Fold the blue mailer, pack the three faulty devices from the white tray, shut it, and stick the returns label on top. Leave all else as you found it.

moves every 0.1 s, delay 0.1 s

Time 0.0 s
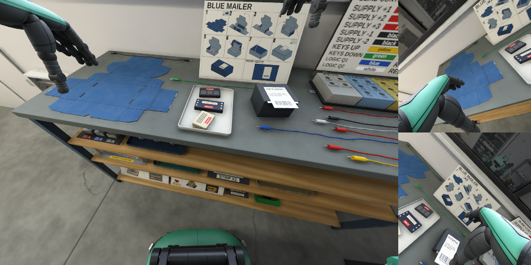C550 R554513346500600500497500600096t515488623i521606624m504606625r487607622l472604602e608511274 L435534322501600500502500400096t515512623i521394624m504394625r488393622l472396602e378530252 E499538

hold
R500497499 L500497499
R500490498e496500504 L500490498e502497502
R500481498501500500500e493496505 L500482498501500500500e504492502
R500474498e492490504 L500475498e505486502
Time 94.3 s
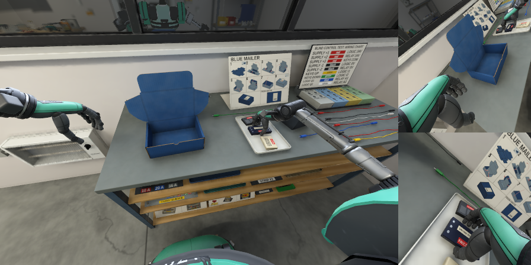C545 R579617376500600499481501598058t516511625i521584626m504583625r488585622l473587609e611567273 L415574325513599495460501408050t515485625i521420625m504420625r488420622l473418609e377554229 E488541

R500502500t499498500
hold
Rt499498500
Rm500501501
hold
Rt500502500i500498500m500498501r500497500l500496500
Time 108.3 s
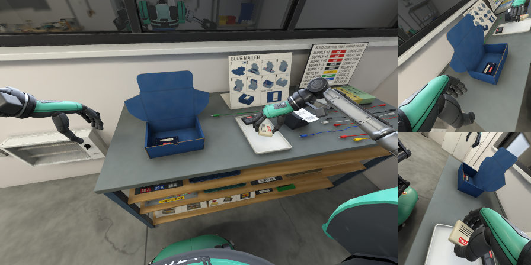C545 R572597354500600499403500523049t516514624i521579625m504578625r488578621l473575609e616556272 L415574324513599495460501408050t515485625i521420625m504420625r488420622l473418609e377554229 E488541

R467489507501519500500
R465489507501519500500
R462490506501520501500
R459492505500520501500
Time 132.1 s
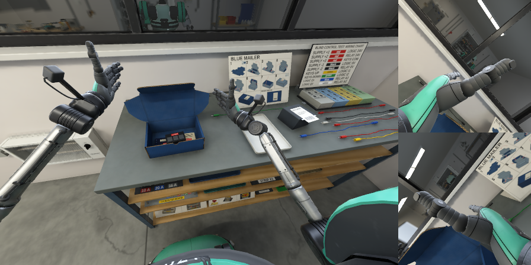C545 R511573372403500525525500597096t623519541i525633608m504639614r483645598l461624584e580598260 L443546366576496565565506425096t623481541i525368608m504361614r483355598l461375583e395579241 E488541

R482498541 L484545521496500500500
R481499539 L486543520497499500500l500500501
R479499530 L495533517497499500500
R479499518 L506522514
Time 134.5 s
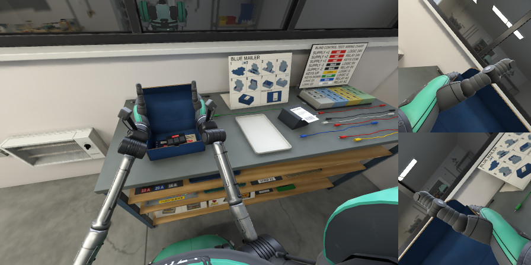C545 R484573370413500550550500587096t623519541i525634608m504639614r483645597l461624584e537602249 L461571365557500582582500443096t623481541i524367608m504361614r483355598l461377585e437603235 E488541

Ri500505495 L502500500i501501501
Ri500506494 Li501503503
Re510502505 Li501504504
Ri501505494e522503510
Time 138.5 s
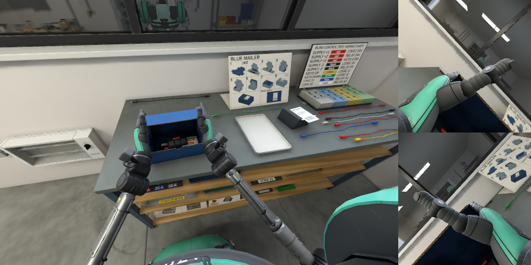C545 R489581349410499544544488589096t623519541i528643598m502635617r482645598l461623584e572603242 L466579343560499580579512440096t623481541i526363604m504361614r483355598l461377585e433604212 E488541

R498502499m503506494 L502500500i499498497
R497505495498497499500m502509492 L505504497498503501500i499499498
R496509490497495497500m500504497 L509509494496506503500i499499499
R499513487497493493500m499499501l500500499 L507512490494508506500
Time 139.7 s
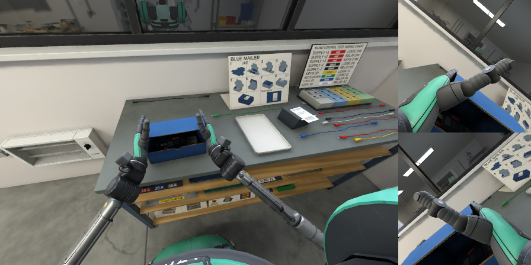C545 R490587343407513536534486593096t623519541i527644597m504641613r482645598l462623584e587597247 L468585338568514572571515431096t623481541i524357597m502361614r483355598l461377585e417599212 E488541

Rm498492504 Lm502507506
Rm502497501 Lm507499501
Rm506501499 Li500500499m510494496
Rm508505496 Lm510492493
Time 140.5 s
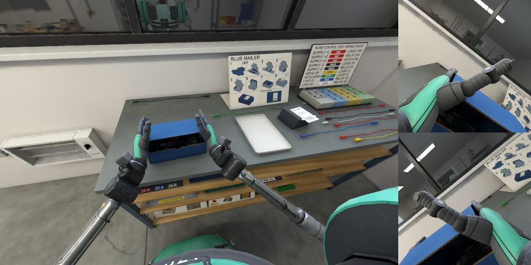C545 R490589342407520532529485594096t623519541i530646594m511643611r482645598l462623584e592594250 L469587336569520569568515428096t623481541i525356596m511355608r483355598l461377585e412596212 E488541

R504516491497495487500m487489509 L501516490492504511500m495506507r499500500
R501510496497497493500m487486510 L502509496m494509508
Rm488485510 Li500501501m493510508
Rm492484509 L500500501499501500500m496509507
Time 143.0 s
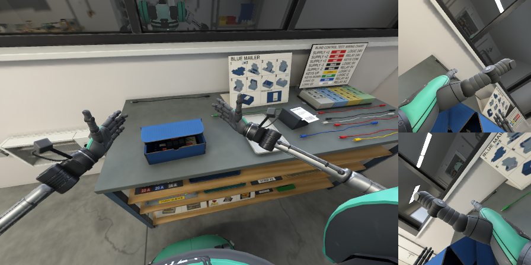C545 R515580354400500503503501600096t623519541i529645595m505640614r482645598l462623584e614569263 L441578336588500548548499412096t623481541i524356596m504361614r482355598l461377585e386573212 E488541

Lt464435528i502501501m500493495
Lt440431526m500491492l499500500
Lm500492493
Li501500500
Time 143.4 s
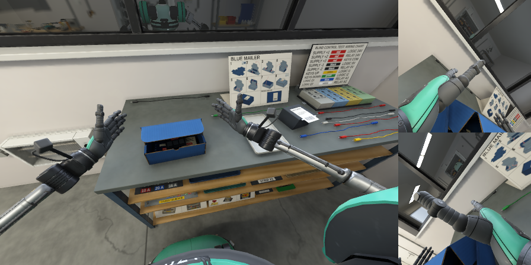C545 R515580354400500504504501600096t623519541i529645595m505640614r482645598l462623584e614569263 L441578336588500548548499412049t592419569i526357597m504353608r482355598l461377585e386573212 E488541

Lm500497497
Lt491496500
R497497501t495491519i496486515m499469512r504474520l506491511 L499500503500499500500
R487489505500502499500t478478546i492463528r505463524l510484516 L496503516497496503500m500499499
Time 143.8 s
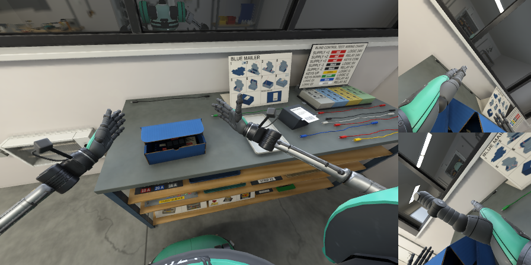C545 R515580354400500504504501600096t623519541i529645595m505640614r482645598l461623584e614569263 L441578336588500548548499412031t560398574i527357597m504347603r482355598l460377585e386573212 E488541

R475480510500504497500t452472563r504470517l509484515 L494506529494492507500
R463473513499505495500t424478557m500491501r502485506l504491507 L493507538491490511500
R456470512499504493500t419491536i499491504l502496503 L496510540489491513500
R452469507499502490500i499496502 L500511536488494514500
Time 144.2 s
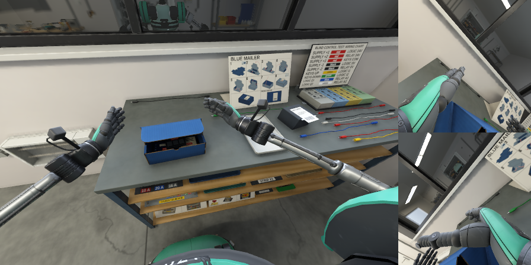C545 R505573358400504508508501600096t574488608i522610622m504609625r487609621l471606601e611569270 L439581347583511555556497417030t556396574i527357597m504346602r482355598l460377585e384571221 E488541

R451472501499500487500 L505512531487497515500
R453477493499498484500t489501500e481469542 L510512525487500515500
R457482487500497482500e479470537 L513512520487503515500
R463487484501496481500e479473531 L514511516487506515500
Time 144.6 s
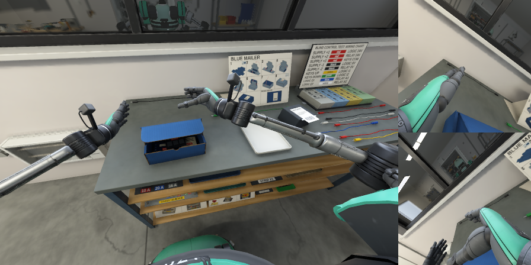C545 R485562358403521508508501600096t519488623i521606624m504606625r488607622l472605602e603559288 L441587360575537555560494420030t556396574i527357597m504346602r482355598l460377585e382561239 E488541

R468491482501495481500 L515510513487507514500
R475496481501495481500 L516509510488508514500
R480499481502495481500 L516509507489509514500
R484501481503495481500 L515508505489510513500
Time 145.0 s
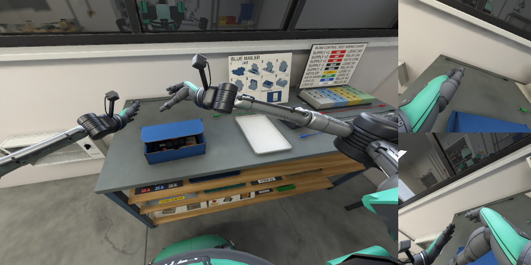C545 R472560351411546503502498600096t515488623i521606624m504606625r488607622l472605602e595550299 L447593365570560538554491416030t556396574i527357597m504346602r482355598l460377585e385553252 E488541

R488503482503495481500 L514507503489511512500
R492505483503495481500e485482512 L512506501490512512500
R496506484503495481500e486481510 L511506499491512512500e512487520
R500506486504496481500 L510505498491512512500
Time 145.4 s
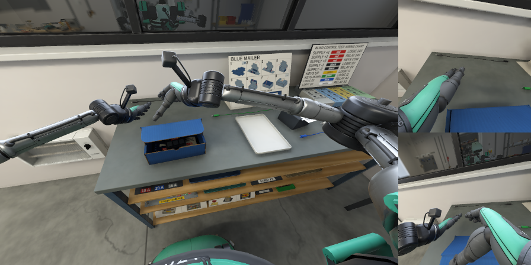C545 R467562343427569500494494600096t515488623i521606624m504606625r488607622l472605602e588543305 L453597366562576517542486410030t556396574i527357597m504346602r482355598l460377585e390548262 E488541

R502507486504497481500 L509503498491513512500
R505509487504497481500 L507504497491513512500
R507507489504497481500 L506502496491513512500
R510507490504497481500 L504500495491514511500
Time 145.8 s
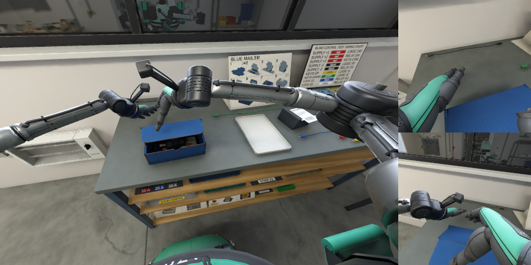C545 R469567338449586501487491599096t515488623i521606624m504606625r488607622l472605602e582537308 L456600364549587496527480406030t556396574i527357597m504346602r482355598l460377585e395544270 E488541

R512506491505498481500e491484504 L503499494491514511500
R514507492505498480500 L502498494491514510500
R515506494505498480500 L501497493491514510500
R516507494504499481500 L498495493491514510500
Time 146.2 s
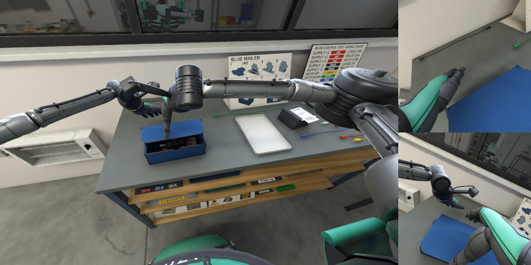C545 R475570334474596506481488597096t515488623i521606624m504606625r488607622l472605602e578532310 L457600361533591476512471405030t556396574i527357597m504346602r482355598l460377585e401541275 E488541

R515505495504499483500 L497493493491514510500
R509503496502499489500 L496491492491515510500
L496489492491515509500
L495489491491515509500
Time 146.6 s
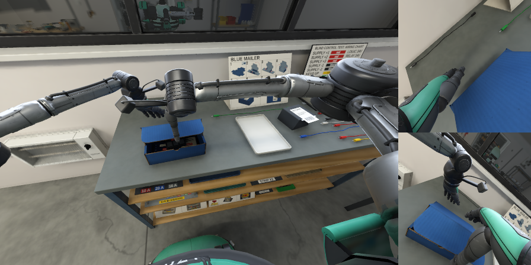C545 R481573332497599511476488596096t515488623i521606624m504606625r488607622l472605602e575528311 L455598357513590459497459409030t556396574i527357597m504346602r482355598l460377585e407538280 E488541

L495491490491514509500
L499499488493511507500
L503506486495507504500
L503506490498503502500
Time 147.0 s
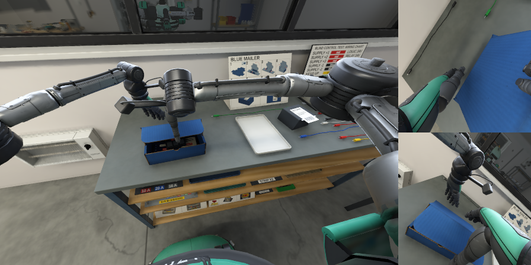C545 R481573332497599511476488596096t515488623i521606624m504606625r488607622l472605602e575528311 L453595353493585448485448416030t556396574i527357597m504346602r482355598l460377585e412536283 E488541

hold
hold
L500499500500500500500
R500502500
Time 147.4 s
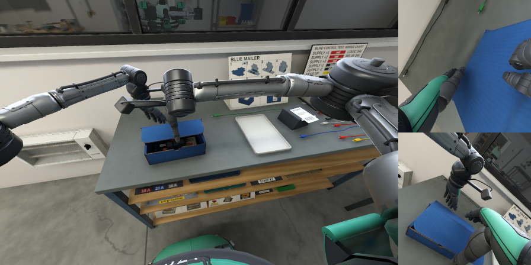C545 R481573332497599511476488596096t515488623i521606624m504606625r488607622l472605602e575528311 L454596350490584447484446418030t556396574i527357597m504346602r482355598l460377585e412536283 E488541

R497509500 L502500496
R495517500499500499500 L503501493
R493523500498500499500e492507503 L503501491
R493524500e493507502 L503501492e495497498
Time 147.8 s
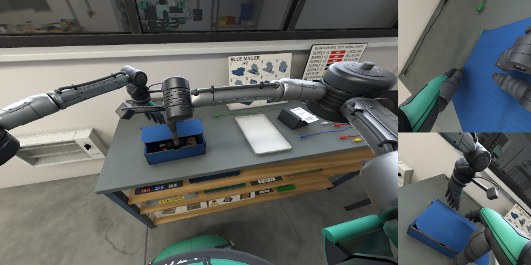C545 R480578333498599510476490597096t515488623i521606624m504606625r488607622l472605602e573530311 L454596348490584447484446418030t556396574i527357597m504346602r482355598l460377585e410536282 E488541

R496521499503500501500
R498516498506500502500 Lt501500500
R500512498 Lt500500501
L500500499
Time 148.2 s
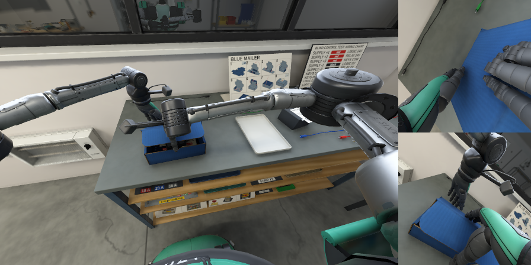C545 R478585332496599515476485596096t515488623i521606624m504607625r488607622l472605602e571533312 L455596347490584447484446418030t556396574i527357597m504346602r482355598l460377585e409535282 E488541

R500501500 Lt499500500
Ri501500500 Lt501500500
R500501500t500514504i500496502m500497501r500497500l500498502 Lt500500499
R500502501497500499500r500494500l500496503
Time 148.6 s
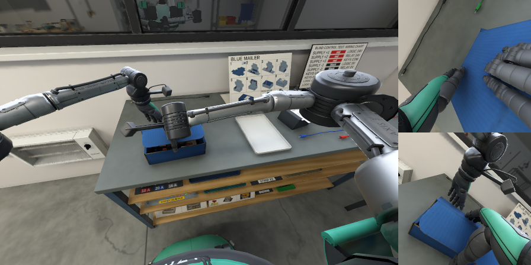C545 R478586332496599515476484596096t515487623i521606624m504607625r488607622l472605602e571534312 L455596347490584447484446418030t556396575i527357597m504346602r482355598l460377585e409535282 E488541

R500504502t500512503
R500508503504500501500i500494502m500494501r500499500
R500512504513500503500r500498501
R500513504516500504500
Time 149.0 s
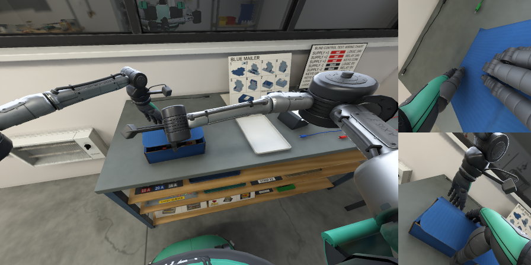C545 R478587333495598520476480595096t515492624i521607624m504608625r487605621l473599605e571534312 L455596347490584447484446418030t556396574i527356596m504346602r482355598l460377585e409535282 E488541

R500512505516500504500e496509500
R499512508513500503500e496505501
R498510510509500502500e497504501 Li501501502
R497508512505500501500 Lt502501500
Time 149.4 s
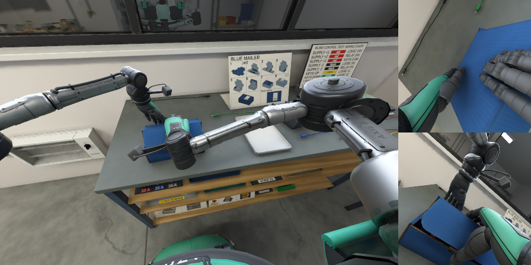C545 R477591336490590541478457588095t515495625i521604625m504605625r487604622l473599605e570537312 L455596347490584447484446417030t556396574i526355595m504346602r482355598l460377585e409535282 E488541

R497506514 Lt502501501
R498505515500501500500t500507501i500495502r500498500 Lt503501501i502502502
R498504515 Lt502501501i502503503
R497503514t500510501i500492502m501495500r500499500l500501500 Lt499500501i502502502
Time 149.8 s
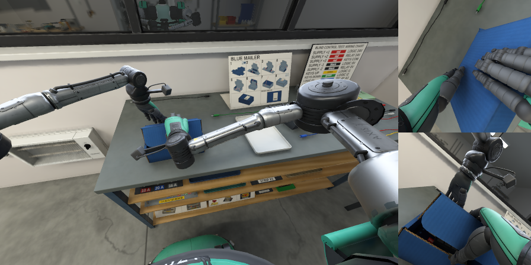C545 R476593340489589545478454586093t515496625i521603625m504604626r488603622l473599605e569539312 L455596347490584447484446417030t556396574i527355595m504346602r482355598l460377585e409535282 E488541

R498503512500500500500t500510501r500499500 L501501498499501501500i501503503
R500505507503500501500t500512501i500494501m500496500
R501508502505500501500t501513501i500494501m500498500r500499500l500499501 Lt500501502
R501508501500500500500t500513501i500493502r500498500 Li501503503
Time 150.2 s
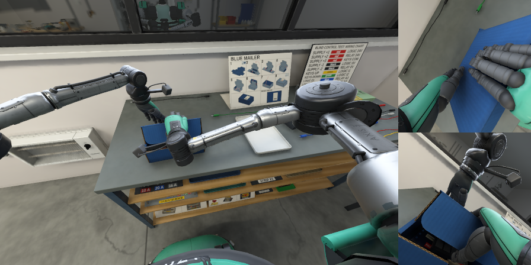C545 R475593344488587549479450584083t515501625i521599626m504599626r488602622l472600605e568540312 L455595347490584447485446417029t555395573i527356596m504346602r482355598l460377585e409535282 E488541

R500506502494500498500t500513500i499492501m500498500l500498501 L500502499t500501502
R500505503490501497500t500513501i500490502m500496501r500498500e500493501
R500505503490501497500t500515500i500486502m500493501r500498500l500499501 Lt501502502i501503504
R501506503489500497500t500515500i500484503m500491501 Lt500501502i501503504
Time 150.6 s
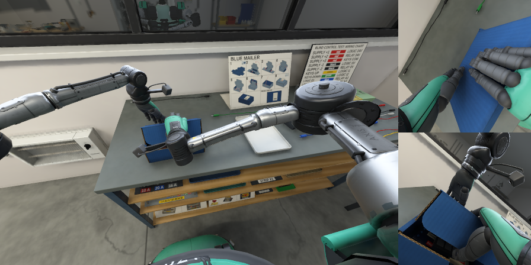C545 R475594344489589545478454586080t515506625i521601626m504601625r488600622l473597606e568540313 L455595347490584447485446417029t555395574i526357596m504346602r482355598l460377585e409535282 E488541

R501508502488500497500 Lt501502502
R501510501487500497500t500515499i500482502r500496501l500501500
R502511500485501496500t500516499m500490501 Lt501502502i502503503
R502514498481500495500t501520499i500485502m500492501
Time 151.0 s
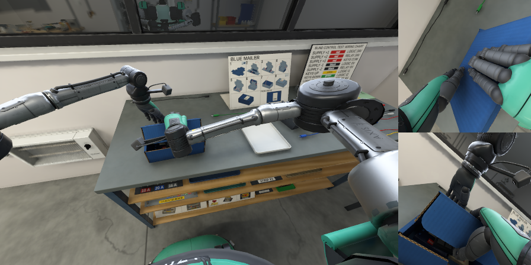C545 R475594344490592537478462590078t515508625i520601625m504601625r488600621l472597606e568538313 L455595347490584447485446417030t555396574i526356597m504346602r482355598l460377585e409535282 E488541

R502514496478500494500t501520499l500499501
R503506494478500495500t501516497i500487500m500492500l500499501 Lt500499499
R504504491479500495500t500507498i500490499m500493500e499494500
R503507492482500495500t500509498i500486500m500488500e498495501 Li501503504
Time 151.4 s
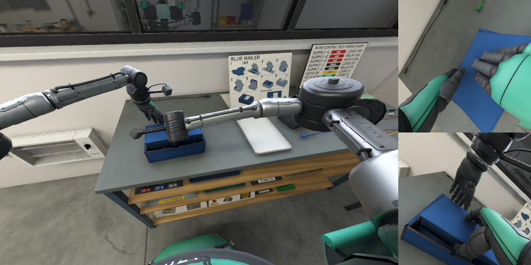C545 R476596341496599514476486596064t516518625i520595626m504598625r488596622l473595607e569538312 L455596347490584447484446417030t556397575i527357597m504346602r482355598l460377585e409535282 E488541

R502510493486500496500t500507498i500488500r500501499l500499501
R502513495t500506499i500489501m500487501l499499501
R502513496t500505500i501490501m500487501l499500500 Li500502502
Rt500504500i501493501m500490501r500499500
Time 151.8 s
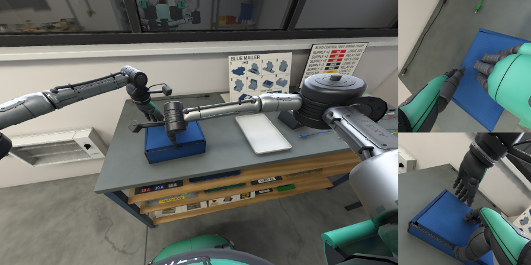C545 R476598339500600503475497597064t515513624i520590626m504594625r488597622l472592608e568536313 L455596347490584447484446417029t556396575i527358598m504346602r482355598l460377585e409535282 E488541

Rt500489500i500502500m500501500r500499500l500503499
Rt500486500m500501500r500494500l500502499 Li500501500
Rt500487499i500505499m500504500r500498500l500503499 Li500500499
Ri500505499m500504500r500499500 Li500499499
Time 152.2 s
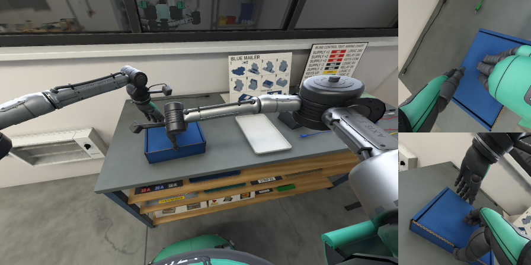C545 R476599338500600500475500597070t515505625i521590626m504591625r488593621l472593608e568537313 L455596346489584447484446418029t556396575i527358598m504346602r482355598l460377585e409535282 E488541

Rt500497500i500505499 Li500501501
R500500500500500500500i500502500m500504501 Li500501501
Ri500500501 Li500500501
R500500501i500499501m500504501 Li500499499
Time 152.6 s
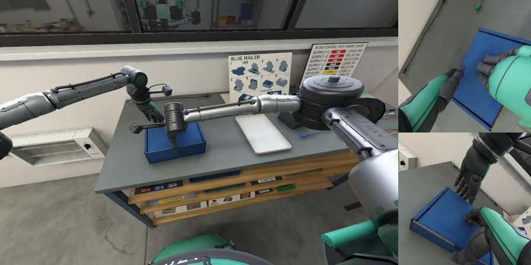C545 R476599338500600501475499597078t515501624i521595625m504593625r488594622l472595607e568537313 L455596346489584446484445418029t556396575i527358598m504346602r482355598l460377585e409535282 E488541

hold
Ri500499500 Li500500499
hold
R500502501498500500500
R500503501497500500500
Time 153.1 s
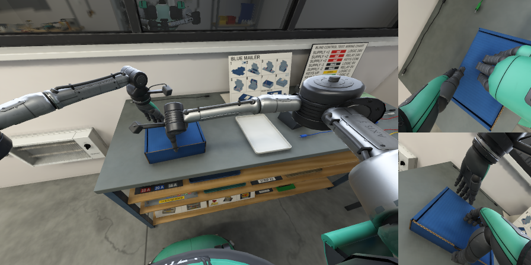C545 R476599338500600501475499597078t515501624i521593626m504594625r488594622l472595607e568537313 L455596346489584447484445418030t556396575i527357597m504346602r482355598l460377585e409535282 E488541

R500504501
hold
hold
R501496499t500501500m500500501r500498500l500499501 L495489507500499500500
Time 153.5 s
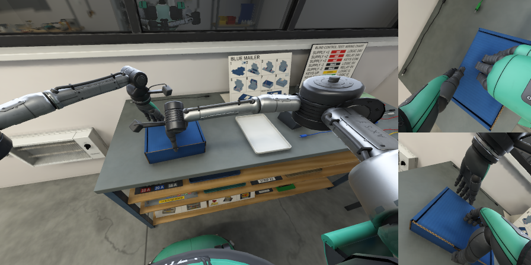C545 R476599338500600500476500597077t515501624i521593626m504593625r488594622l472595607e568537313 L455596346489584447484446418030t556396575i527357597m504346602r482355598l460377585e409535282 E488541

R503487498t500507500i500494500m500493501r500493500l500494502 L490478513500500499500
R511478501t500512500i500489500m500489500r500488500l500490502 L486475513503504497500
R521474502t500512500i500489500m500489499r500489500 L484482507505509496500
R529473503t500504500i500496500m500495500r500495500l500495500 L485490501507512494500
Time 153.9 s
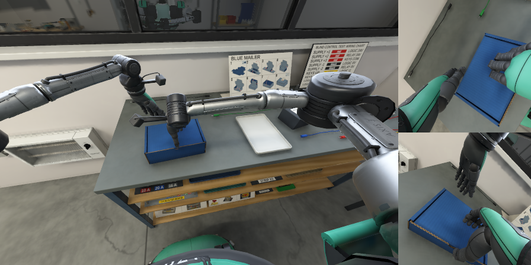C545 R480593338500600498476502597061t515509625i521585626m504585626r488584622l472586609e570535312 L451588350490585449480448417030t556396575i527357597m504346602r482355598l460377585e409533281 E488541

R532473504t500503500i500496500m500496500r500497500l500497500e532485490 L487498497507514493500
R530477504t500508499i500495499r500499500 L488502495507515493500
R523482503t500501500i500499500 L488503495507515493500
R513490502t500507499i500496499m500497499 L487503495508515493500
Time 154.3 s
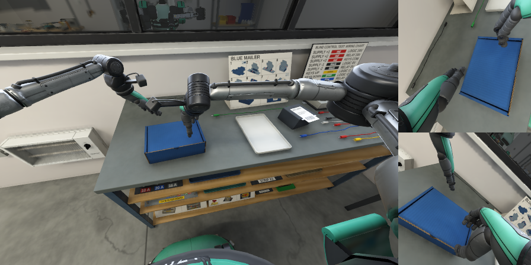C545 R492583340500600498475501597047t515517624i521579625m504580626r488580622l472582609e583530308 L445587350489591461458460419030t556396575i527357597m504346602r482355598l460377585e401534276 E488541

R505496501t500497500i500501500m500499500 L487503494508515493500
R500499500 L487503494507515493500
Rm500501500 L487503495507515493500
L487503495507515493500e487505484
